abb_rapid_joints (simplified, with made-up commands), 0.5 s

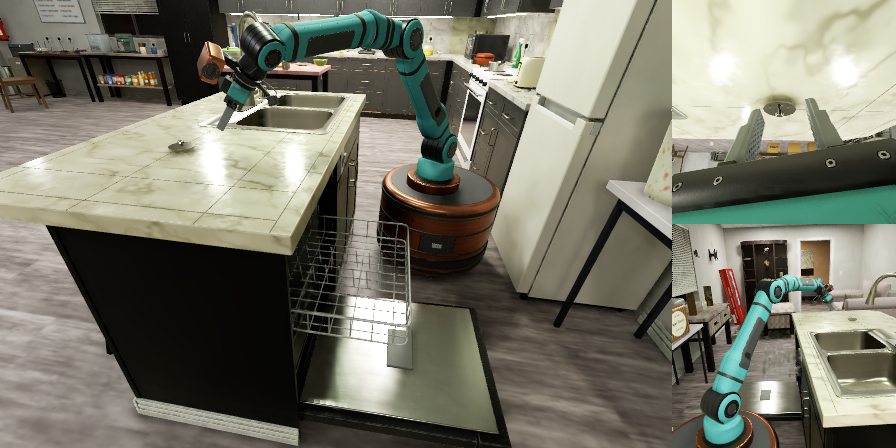R joints -10 35 60 -30 63 45, 1082 73 899, 44 -38 -81, 49 86 -14, 48. Camera 1331 1000 1131, -48 -71 -52, -83 55 2
MoveAbsJ [-9.6,35.4,60.4,-30.0,62.8,45.5], v10, fine, tool0;
g_MoveTo 48.0;

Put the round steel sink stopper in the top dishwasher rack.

MoveAbsJ [-4.0,44.0,44.3,-24.1,66.0,45.6], v200, fine, tool0;
g_MoveTo 51.0;
